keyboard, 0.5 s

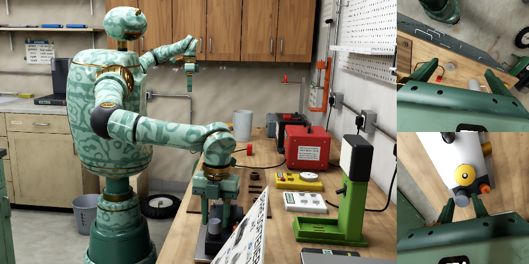R 48 444 856, 0 100 1, 96 0 -26, 41. L -41 232 1830, 0 100 0, -4 0 100, 110. Base. Camera 542, 0 24 97, 100 -1 0

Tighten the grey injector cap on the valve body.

R> d1 r28 q5 z6
